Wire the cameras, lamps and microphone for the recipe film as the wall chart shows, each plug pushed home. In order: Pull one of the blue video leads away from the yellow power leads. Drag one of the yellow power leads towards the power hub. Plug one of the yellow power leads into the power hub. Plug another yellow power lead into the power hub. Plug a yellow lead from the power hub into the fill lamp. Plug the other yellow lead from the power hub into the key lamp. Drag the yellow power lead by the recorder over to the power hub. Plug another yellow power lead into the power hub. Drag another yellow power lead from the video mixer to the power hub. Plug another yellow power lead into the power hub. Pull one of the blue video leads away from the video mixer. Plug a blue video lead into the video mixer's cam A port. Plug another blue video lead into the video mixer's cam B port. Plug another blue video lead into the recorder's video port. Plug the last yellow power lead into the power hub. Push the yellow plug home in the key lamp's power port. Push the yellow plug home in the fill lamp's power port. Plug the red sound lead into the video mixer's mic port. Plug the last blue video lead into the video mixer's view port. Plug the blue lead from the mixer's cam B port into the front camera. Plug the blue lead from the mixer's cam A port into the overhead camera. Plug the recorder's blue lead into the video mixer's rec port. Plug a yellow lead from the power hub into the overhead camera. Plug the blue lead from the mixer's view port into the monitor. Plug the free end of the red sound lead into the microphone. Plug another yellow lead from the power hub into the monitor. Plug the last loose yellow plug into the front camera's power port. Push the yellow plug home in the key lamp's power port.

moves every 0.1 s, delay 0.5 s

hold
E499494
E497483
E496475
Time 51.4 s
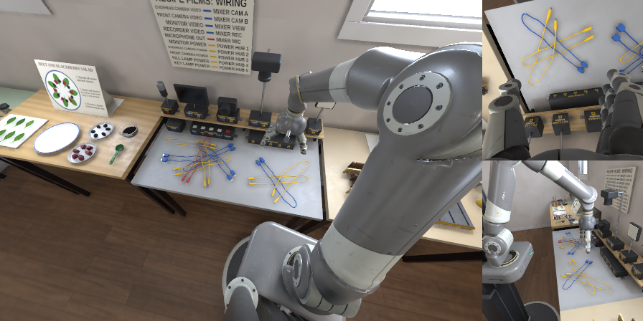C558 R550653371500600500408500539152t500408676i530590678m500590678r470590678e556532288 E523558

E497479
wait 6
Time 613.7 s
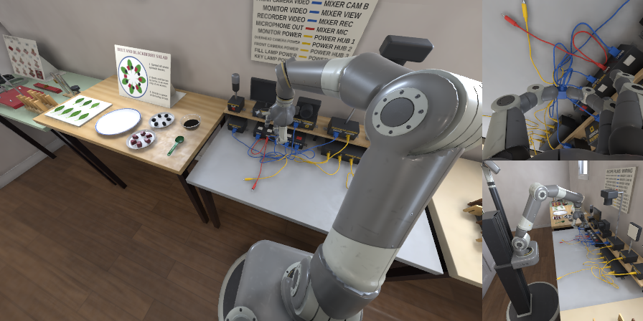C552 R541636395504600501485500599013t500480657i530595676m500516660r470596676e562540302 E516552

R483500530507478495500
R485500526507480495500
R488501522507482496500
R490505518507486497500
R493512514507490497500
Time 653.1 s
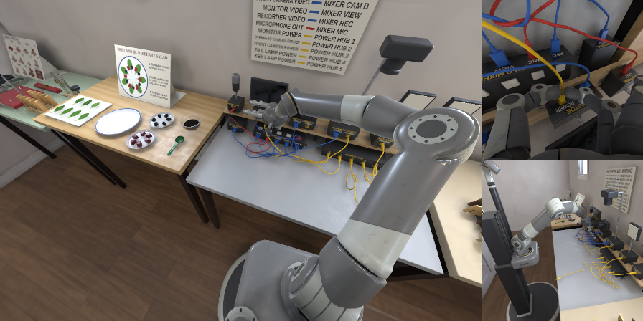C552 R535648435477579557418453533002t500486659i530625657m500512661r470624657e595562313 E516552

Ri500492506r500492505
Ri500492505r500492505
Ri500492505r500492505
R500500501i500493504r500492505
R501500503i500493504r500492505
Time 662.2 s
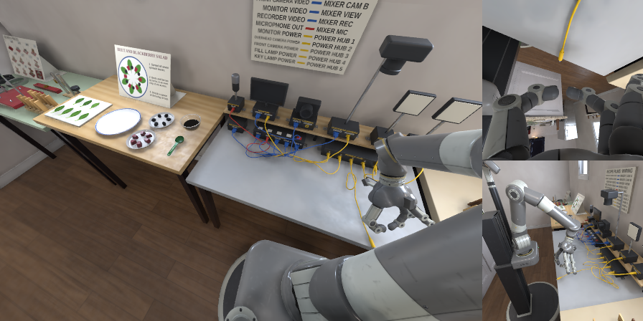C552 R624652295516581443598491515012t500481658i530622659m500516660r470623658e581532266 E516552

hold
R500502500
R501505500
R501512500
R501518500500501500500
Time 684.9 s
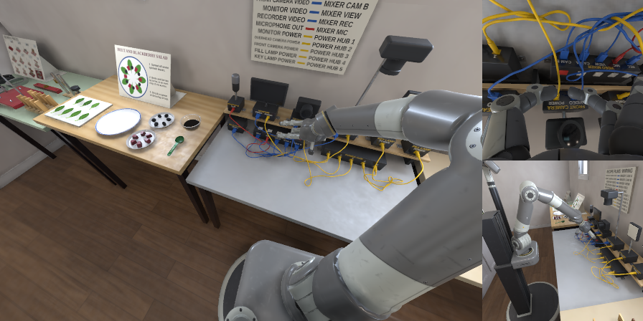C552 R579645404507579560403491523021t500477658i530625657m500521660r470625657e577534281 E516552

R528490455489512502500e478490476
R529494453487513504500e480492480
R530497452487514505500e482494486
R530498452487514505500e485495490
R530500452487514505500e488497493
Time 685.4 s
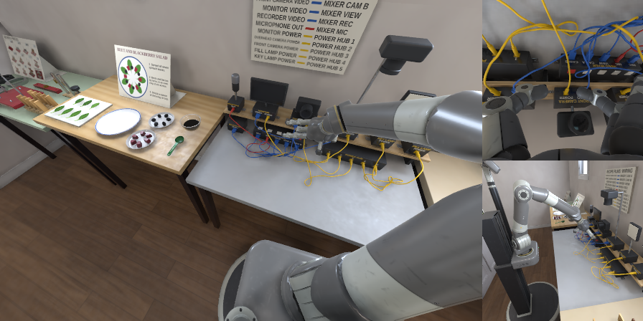C552 R585639395510582556405492529049t500462659i530625657m500535662r470625657e577531271 E516552

R530500453487514505500
R528500456488514506500
R523499464490512505500
R517499472492509504500
R510500483494505503500
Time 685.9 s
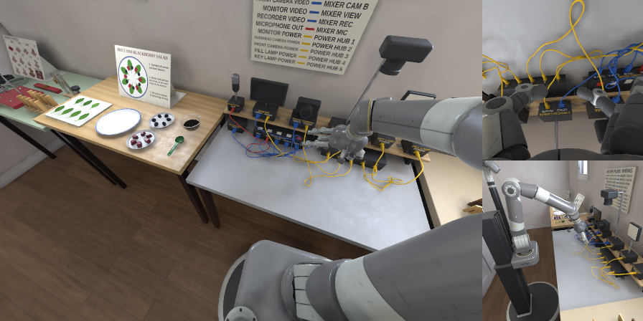C552 R601636369515593534415494552050t500462660i530625657m500535662r470625657e566527260 E516552

R505500492497503501500
hold
R500500499499500500500
hold
hold
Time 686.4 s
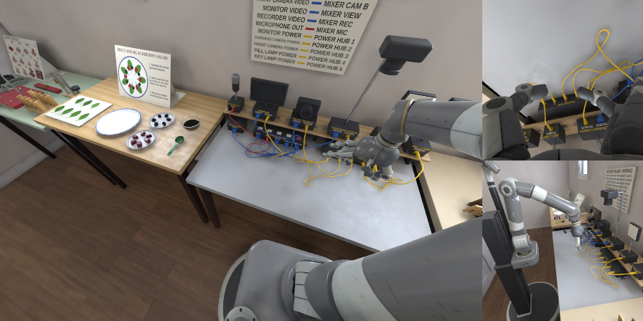C552 R614636347511599513429498571050t500462660i530625657m500535662r470625657e565527259 E516552

R504500502501499500500t500505498m500496498
R510500507503498500500t500513498m500488498
R526500516506495501500
R541500525509491502500t500509499m500488500
R552500532512488503500t500505500m500495500e555521500
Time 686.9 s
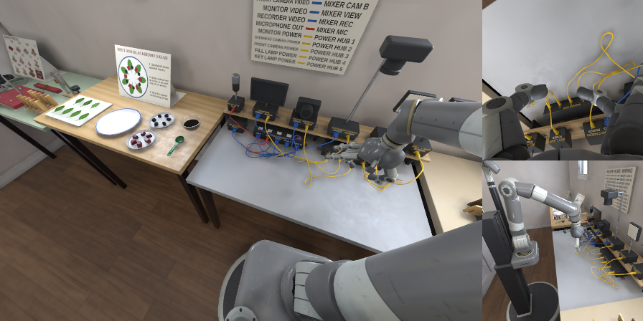C552 R616636345510599510431499572050t500462660i530625657m500535662r470625657e566527258 E516552

R558500536514487503500m500496500e547522510
R559501537515487503500e544525517
R560502537515487504500t500502500e544530520
R556503534514488504500t500500499i500499501m500497499r500499501e547536517
R546505530512490503500t500505497i500496504m500491496r500495505
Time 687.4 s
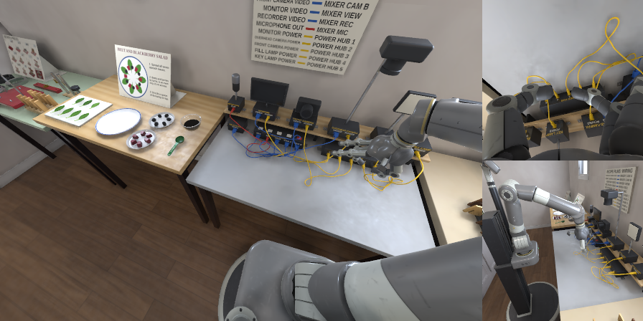C552 R627636352507598519425492566028t500473658i530625657m500524660r470625657e582531256 E516552

R527506518508494501500t500501499i500499500m500498499r500500501
R509506509t500505498i500497502m500493497r500495504
R500509509502500499500t500500501i500503497m500505502r500502498
R500516511i500503497r500503497
R502519512501500500500i500506494m500506503r500503497
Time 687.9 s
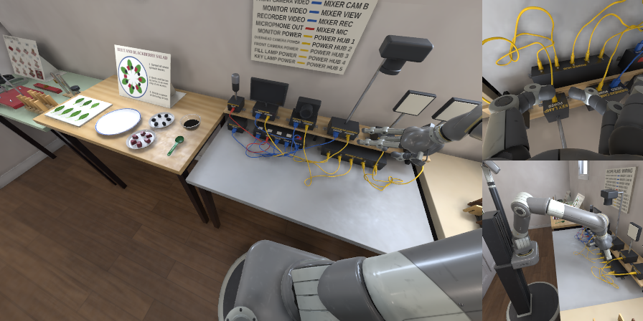C552 R658637372491590542413472541021t500476658i530625657m500520660r470625657e608548266 E516552

R501517512501499500500i500503497r500505496
R500512509501499500500i500503497r500505496
R500508506501500500500i500503497r500505496
R500503502i500503497r500504496
Ri500503497r500501499
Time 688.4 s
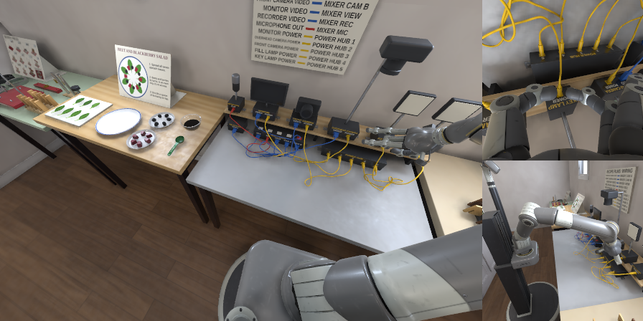C552 R665644380487587548412468534017t500478657i530620662m500518659r470621661e619559270 E516552

R500500500r500501499
Ri500505496r500503497
hold
R500501501
Rt500504500i500506494m500496500r500502498
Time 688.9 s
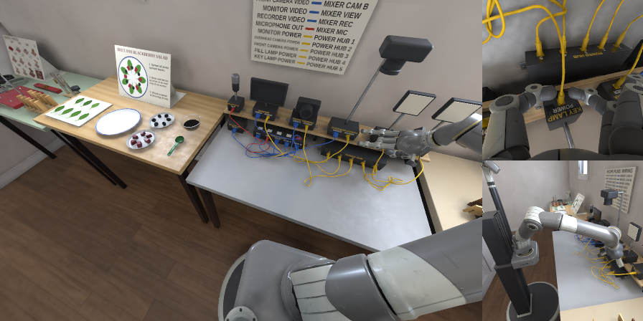C552 R665649384486586549412467533019t500478658i530617664m500520660r470624658e621562272 E516552

R500501501t500505500m500495500
Rm500495500
Rt500504500m500495500
Rt500503500m500495500
Rt500503500m500495500
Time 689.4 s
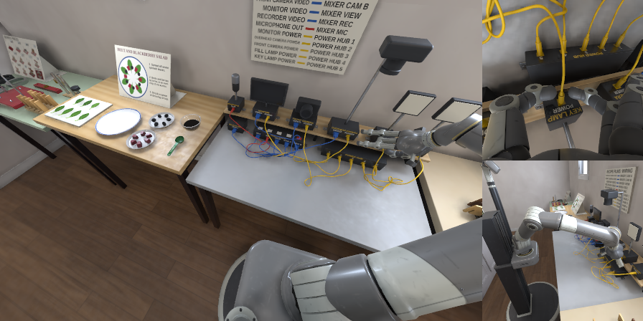C552 R665649384486586549411467533019t500477658i530620661m500520660r470622659e621562272 E516552

Rt500504500m500495500
Rt500504500m500495500
Rt500500499m500498499
Rt500508495i500503497m500486491r500501499
Rt500516489i500500499m500474481r500498502
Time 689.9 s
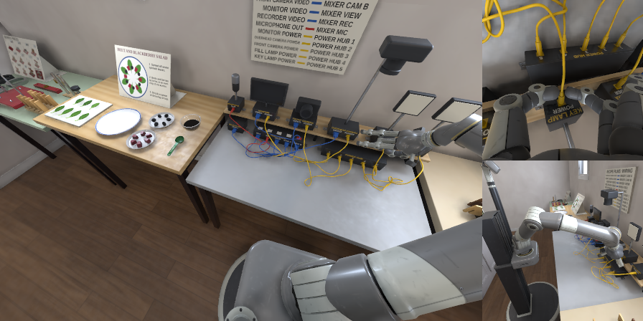C552 R665649385486586549411467533007t500483658i530619662m500513660r470622660e621562273 E516552

Rt500521486i500496503m500467474r500494505
Ri500495504r500492506
Ri500496503m500469476r500491506
Rt500520487i500497502r500493505
Rr500492505
Ri500499501r500492505
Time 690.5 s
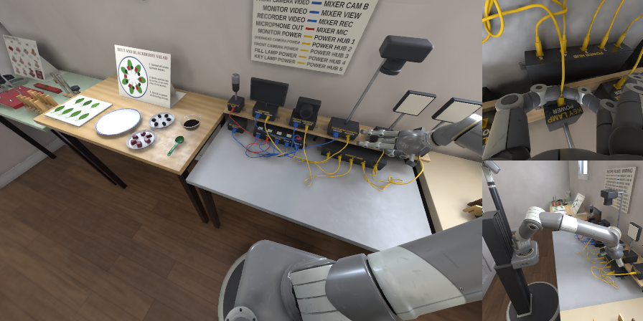C552 R665649384486586549411467533000t500486657i530617663m500509660r470620661e621562272 E516552

hold
Rr500494503
hold
Rr500495502
R500499502r500495502
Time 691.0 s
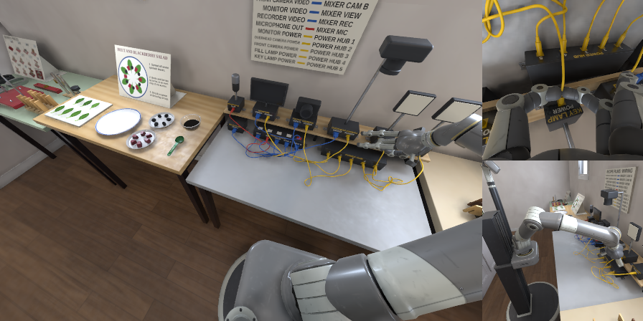C552 R665649384486586549411467533000t500487657i530607671m500508659r470610669e621562273 E516552

R501499504
R501498506r500496502
R501497508
R501498509
R502498511
R502498513
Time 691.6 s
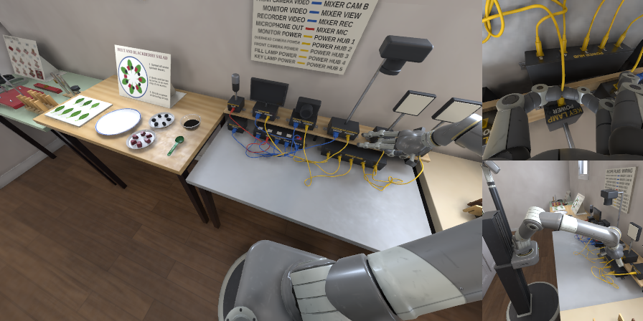C552 R665649385486586549412467533000t500487657i530608670m500508659r470598675e621562273 E516552

R502498515
R502498516
hold
hold
R501498513
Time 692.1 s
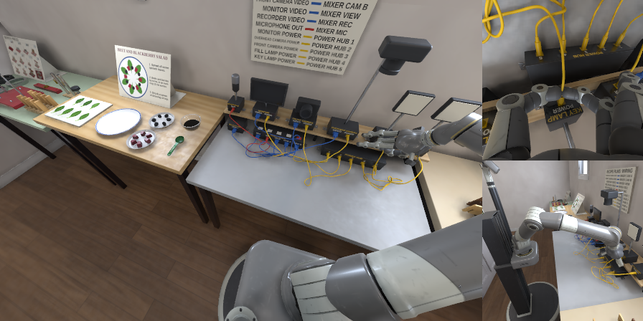C552 R665649386486586548412467533000t500487657i530608670m500508659r470595676e621563274 E516552

R501498511
R500498507
R500499503
R500500501
R499500499
hold
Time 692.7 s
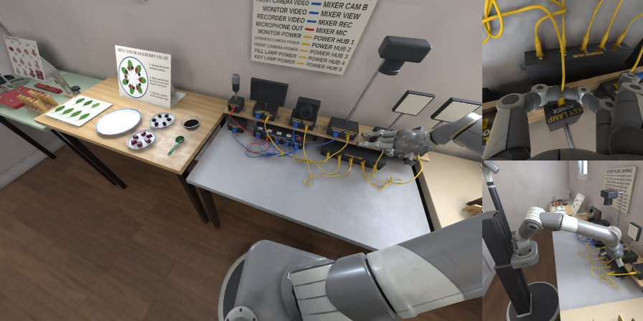C552 R665649386486586549412467534000t500487657i530608670m500508659r470594677e621562275 E516552

R500500499
hold
hold
R500500502
R500499505
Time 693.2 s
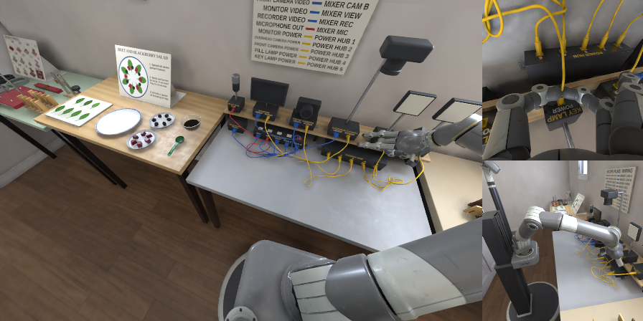C552 R665649384486586549412467533000t500487657i530608670m500508659r470594677e621562272 E516552

R501499507
R502499509
R502499510
R502498510
R501499508
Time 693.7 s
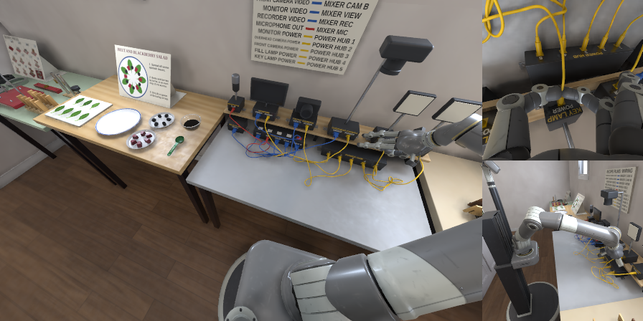C552 R665649384486586549412467533000t500487657i530608670m500508659r470594677e621562273 E516552

R501499504
R500499502
R500500501
R501500501t500514491i500504497m500477484r500508496
Rt500502497i500511491m500494495r500519490
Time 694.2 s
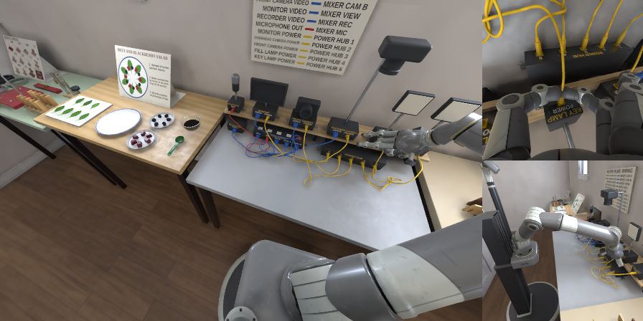C552 R665649386486586549412467533000t500487657i530608670m500508659r470594677e621563274 E516552

Rt500494500i500511492m500508500r500528482
Rt500493501i500510492m500510501r500522484
R500500501t500493501i500509493m500510501
Rm500506501r500505496
Rt500498500m500502500r500505496
